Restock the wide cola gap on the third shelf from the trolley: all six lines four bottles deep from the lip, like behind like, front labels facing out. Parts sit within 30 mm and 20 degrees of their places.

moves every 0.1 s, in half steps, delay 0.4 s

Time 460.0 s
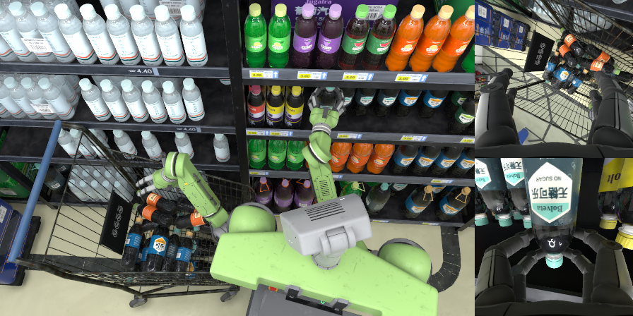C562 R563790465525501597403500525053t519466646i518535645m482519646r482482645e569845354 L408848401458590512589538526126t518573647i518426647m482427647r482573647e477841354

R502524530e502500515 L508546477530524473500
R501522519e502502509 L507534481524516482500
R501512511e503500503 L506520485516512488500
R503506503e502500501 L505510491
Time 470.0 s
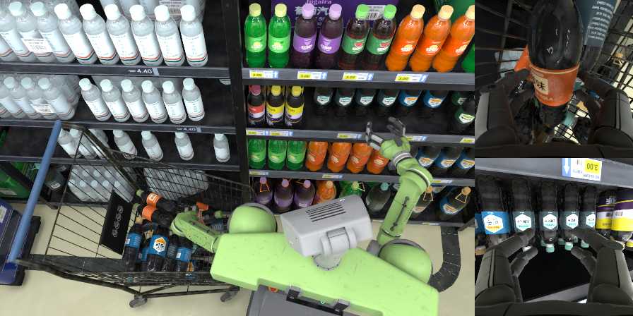C562 R608810439478525594403500478060t518462647i518538647m482538646r482463646e603854335 L426960409507591540520538410076t518546647i518454647m482456646r482546647e479868346

Lt500488500i500512500m500512500r500488500
L503504503t500488500i500512500m500499500r500501500
Lt500494499i500510498m500511498r500489498
Lt500479495i500530491m500532490r500468491
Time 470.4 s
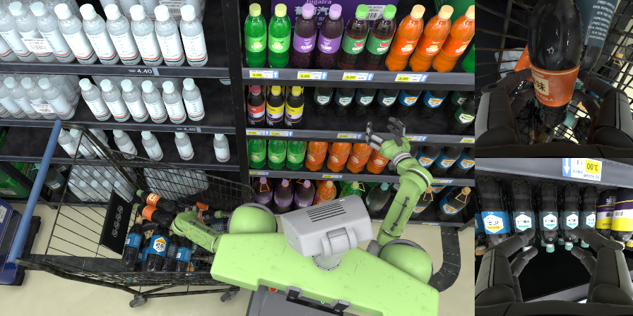C562 R608810439478525594403500478060t518462647i518538647m482538646r482463646e603854335 L426960409506591540520538410068t518543647i518459647m482461647r482541647e479868346

Lt501465489i500547480m500548480r500450481
Lt501462487i500550477m500551477r500447477
Lm500550477
L502500499
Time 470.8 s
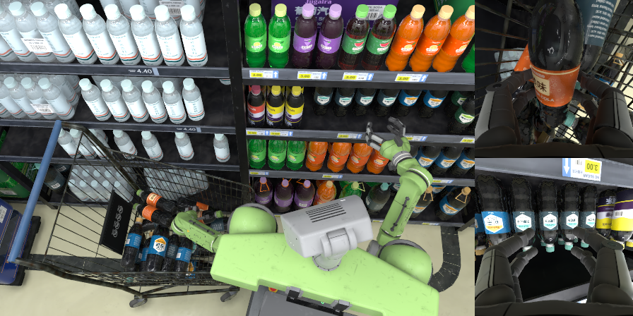C562 R608810439478525594403500478060t518462647i518538647m482538646r482463646e603854335 L426961410506591540519538410058t518539646i518464647m482465646r482539646e478868346

L503486497502498499500
L502470494
L498454491
L497444489
L496426482
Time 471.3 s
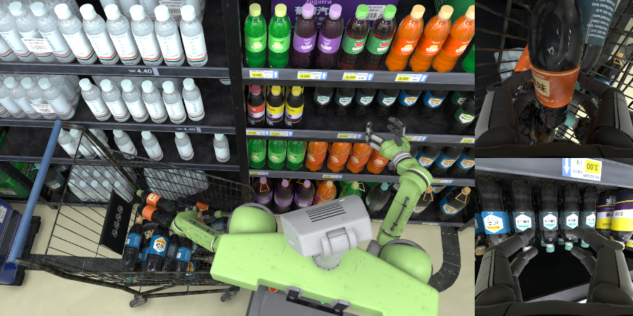C562 R608810439478525594403500478060t518462647i518538647m482538646r482463646e603854335 L426961410506592540519538410055t518537646i518465646m482465646r482538646e478868346

L495410480
L497404481
L495408482
L496428484
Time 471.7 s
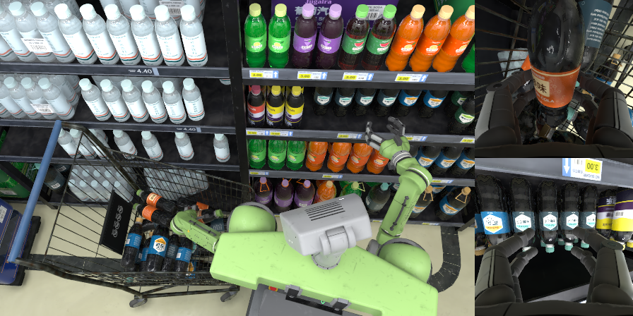C562 R608810439478525594403500478060t518462647i518538647m482538646r482463646e603854335 L426952408506591540520539410055t519537646i518465646m482466646r482538646e483868342

L497448489
L500470494e502504499
hold
hold
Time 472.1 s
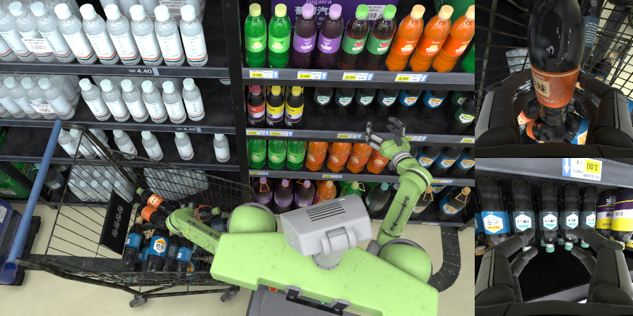C562 R608810439478525594403500478060t518462647i518538647m482538646r482463646e603854335 L425936404506591541521539410055t519537646i518466646m482466646r482538646e487867339

hold
hold
hold
hold
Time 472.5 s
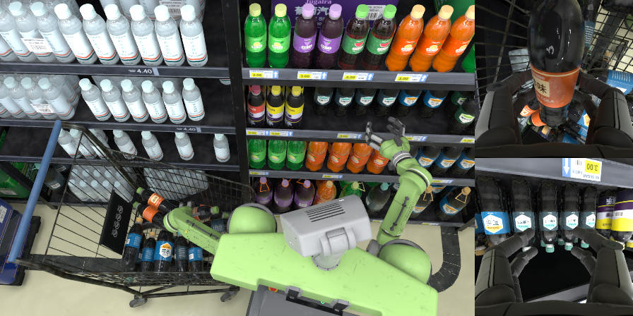C562 R608810439478525594403500478060t518462647i518538647m482538646r482463646e603854336 L425930403507591541520539410055t519537646i518466646m482466646r482538646e488867339

hold
L506492493496492499500
L512490487490484497500
L518490480483474493500
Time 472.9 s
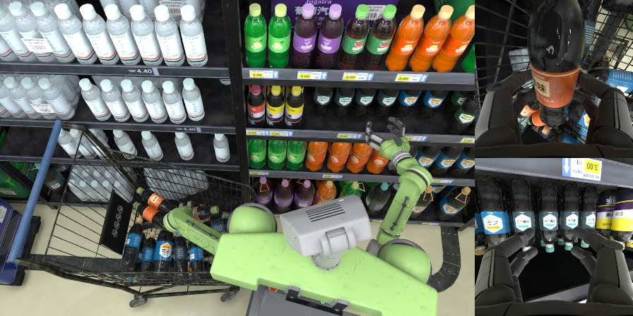C562 R608810439478525594403500478060t518462647i518538647m482538646r482463646e603854336 L425929403507591541520539410055t519537646i518466646m482466646r482538646e487867339

L521490475479466492500
L516496473475458491500
L512506470474452491500
L509514465471450492500
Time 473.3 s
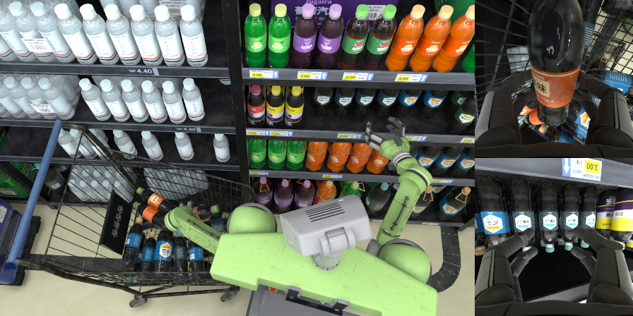C562 R608810439478525594403500478060t518462647i518538647m482538646r482463646e603854336 L426929402505592538526536410055t519537646i518465646m482466646r482538646e489867338

L507518460471450494500
L508522455472450495500
L513520452476450498500
L519522451477448500500
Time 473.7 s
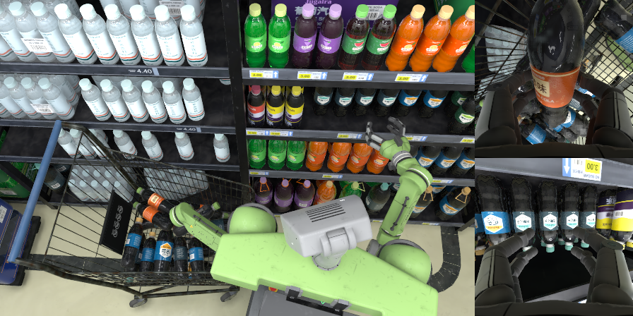C562 R608810439478525594403500478060t518462647i518538647m482538646r482463646e603854336 L429930396502597523553518417055t519537646i518465646m482466646r482538646e491865338

L525526453479446502500
L529528454479448507500
L529528454481450507500
L528528458483458508500
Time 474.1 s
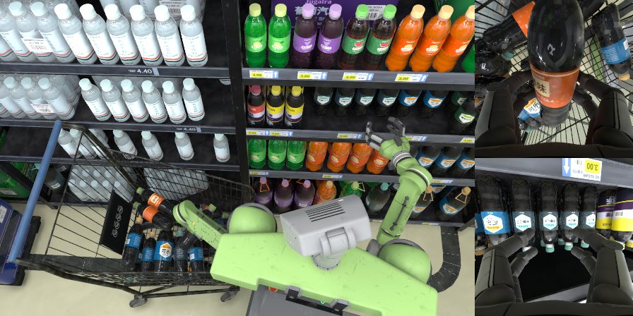C562 R608810439478525594403500478060t518462647i518538647m482538646r482463646e603854336 L431935386501600501583500444055t519537646i518465646m482465646r482538646e492865337

L524526465486468507500
L516530478491480504500
L507536489
L501540498499498502500
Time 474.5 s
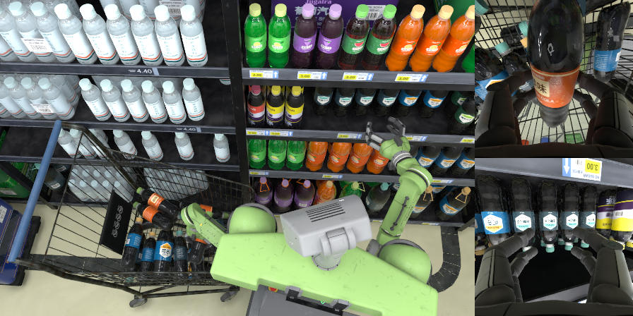C562 R608810439478525594403500478060t518462647i518538647m482538646r482463646e603854336 L436941377499599488597498475055t519537646i518465646m482466646r482538646e494865335

L501542498
L500538500
L501532498
L501516498
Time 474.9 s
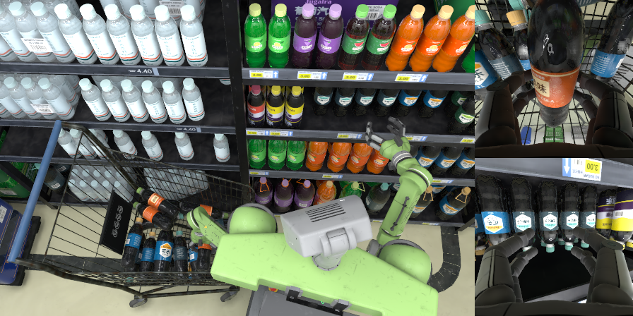C562 R608810439478525594403500478060t518462647i518538647m482538646r482463646e603854336 L440949372499598481600499491055t519537646i518465646m482465646r482538646e495866334

hold
hold
hold
L502498501
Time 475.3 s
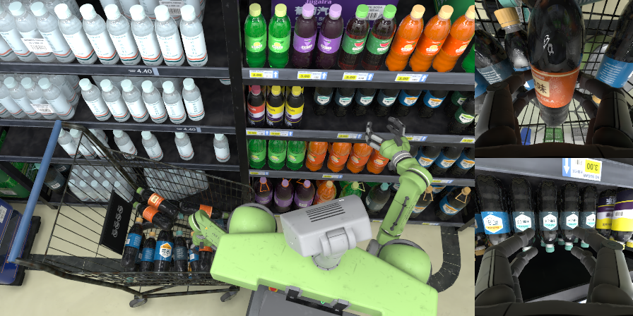C562 R608810439478525594403500478060t518462647i518538647m482538646r482463646e603854336 L440958372498598480600500491055t519537646i518465646m482466646r482538646e494867336

L502502501
L502506501
L501506498i501549477m501550477r501448477
L501508498i501549477m501550477r501448477
L501510498t499464488i501549477m501550477r501448477
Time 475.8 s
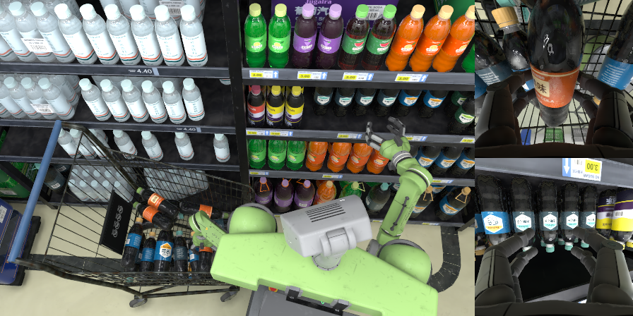C562 R608810439478525594403500478060t518462647i518538647m482538646r482463646e603854336 L440959372498598481600500491055t519537646i518465646m482466646r482538646e493867336

L501494498i501549477m501550477r501448477
Li501549477m501550477r501448477
Li501549477m501550477r501448477
L500496500i501549477m501550477r501448477
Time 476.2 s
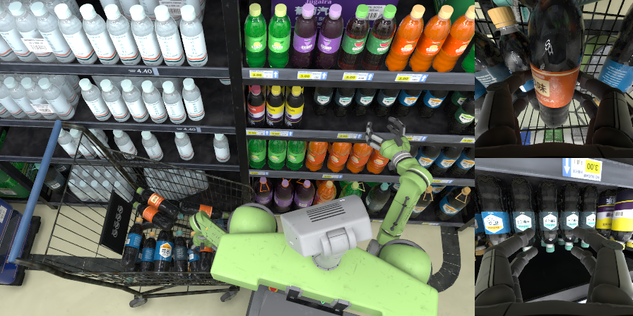C562 R608810439478525594403500478060t518462647i518538647m482538646r482463646e603854336 L440960372498598480600500491055t519537646i518466646m482466646r482538646e493868337

L500494500500500500500i501549477m501550477r501448477
Li501549477m501550477r501448477
L501498498t500476494i501534489m501535489r501464489
Lt500494499i500509499m500509499r500491499
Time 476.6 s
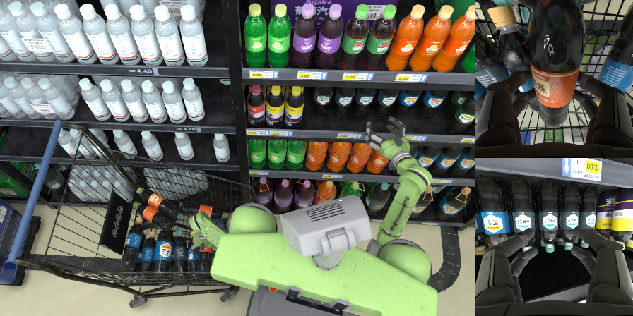C562 R608810439478525594403500478060t518462647i518538647m482538646r482463646e603854336 L440960372498598481600500491055t518537646i518466646m482465646r482537646e493868336

Lt500501500i500499500m500499500r500501500
L500496500t500501500r500501500
Lt500501500i500499500m500499500r500501500
Lt500501500i500499500m500499500r500501500
Lt500505500i500492500m500492500r500505500
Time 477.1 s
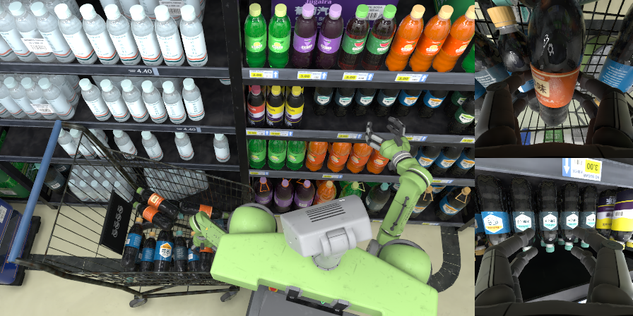C562 R608810439478525594403500478060t518462647i518538647m482538646r482463646e603854336 L440961372498598480600500491057t518538646i518464646m482464646r482538646e493868337

Lt500512500i500487500m500487500r500511500
Lt500516500i500483500m500483500r500515500
Lt501516500i500483500m500483500r500516500
Lt501513501i500483500m500482500r500516500
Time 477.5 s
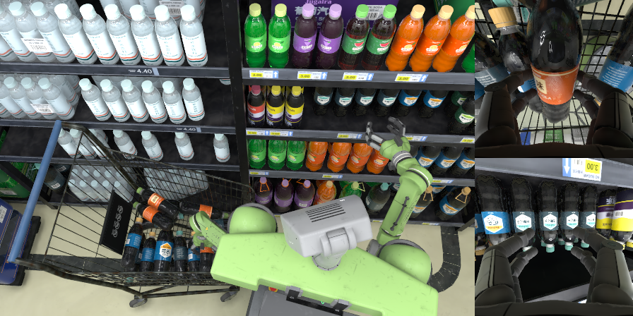C562 R608810439478525594403500478060t518462647i518538647m482538646r482463646e603854336 L440960372498598481600500491063t518541646i518462647m482462646r482542646e493867337

Lt500515501i500483500m500482500r500517500
Lt500509501r500511500
Lt500507500
Lt500502499i500498500
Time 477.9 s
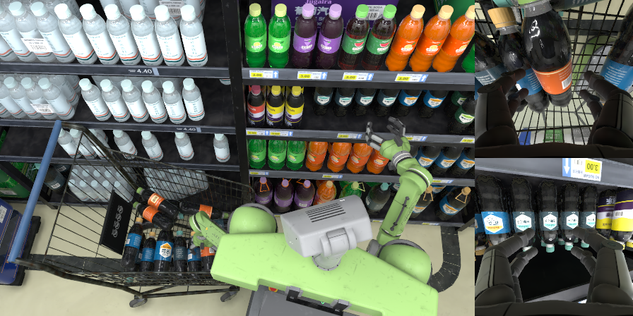C562 R608810439478525594403500478060t518462647i518538647m482538646r482463646e603854336 L440960372498598480600500491097t518558646i518445647m482445647r482557647e493868337

hold
hold
hold
hold
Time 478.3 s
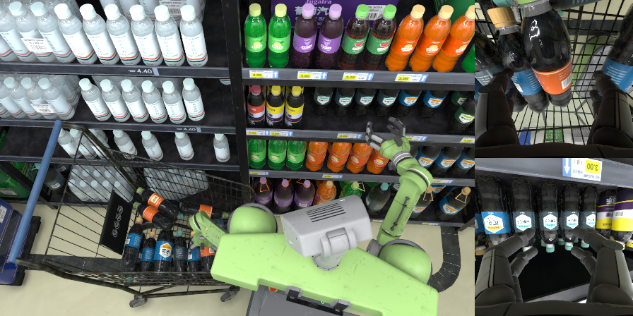C562 R608810439478525594403500478060t518462647i518538647m482538646r482463646e603854336 L440960372498598480600500491126t518572647i518428647m482427647r482573647e493868337

hold
L500494500
L501478502
L500460506
L500448506
L500438508
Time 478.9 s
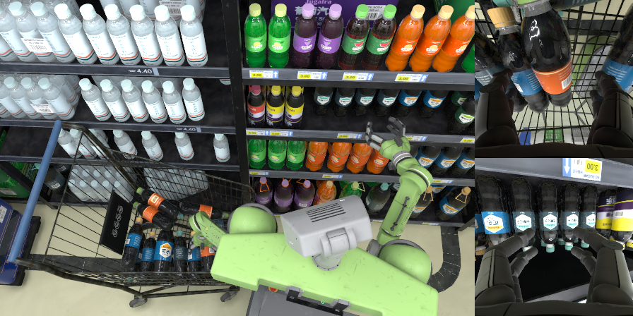C562 R608810439478525594403500478060t518462647i518538647m482538646r482463646e603854336 L440960372498598480600500491126t518573646i518427647m482427647r482573647e493867337

L497420510501500498500
L488406513504498495500
L465400524509498488500
L444398530519500484500
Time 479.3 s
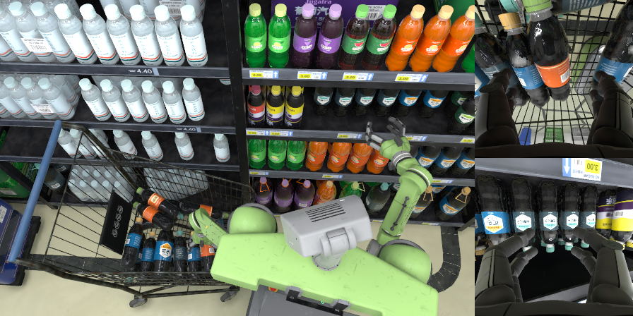C562 R608810439478525594403500478060t518462647i518538647m482538646r482463646e603854336 L440952373498598481600500491126t518573646i518427647m482427647r482573647e495866335

L439394533530500488500
L445392528539498492500
L450388524542496497500
L454386518544496499500
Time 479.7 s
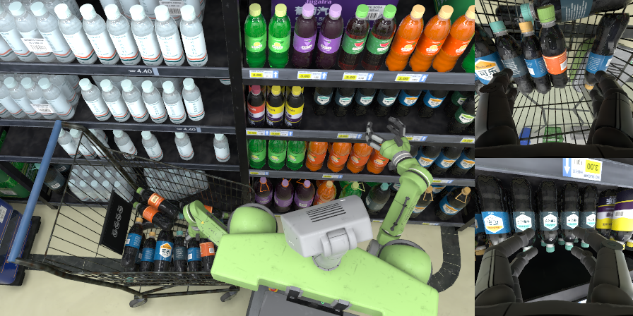C562 R608810439478525594403500478060t518462647i518538647m482538646r482463646e603854336 L435932378503599486600496492126t518573646i518427647m482427647r482573647e491861338

L457386513545498502500e482480497
L462388510545498502500
L468398510541496503500
L477414508537496502500
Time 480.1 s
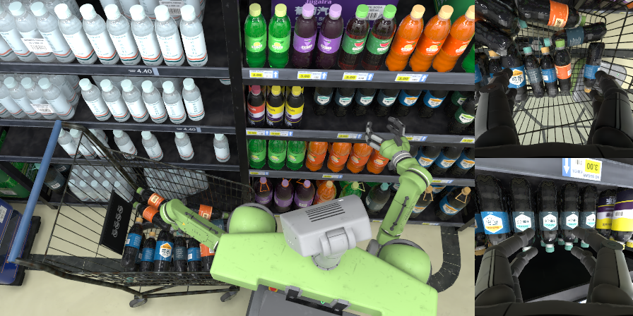C562 R608810439478525594403500478060t518462647i518538647m482538646r482463646e603854336 L425912384508599510599493491126t518573646i518427647m482427647r482573647e487857339

L484436506529498502500
L491460504518498501500
L496480501
L498492499504500499500
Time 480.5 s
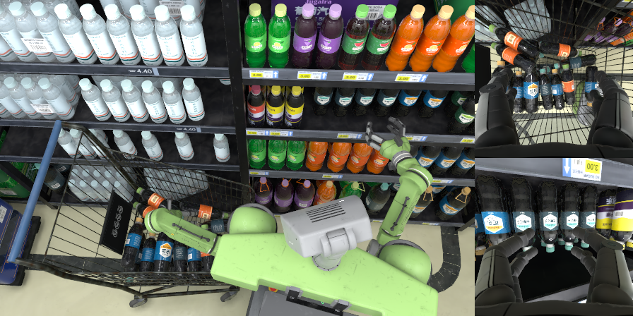C562 R608810439478525594403500478060t518462647i518538647m482538646r482463646e603854336 L416887388505590544600498492126t518573646i518427647m482427647r482573647e484851338

hold
hold
hold
hold
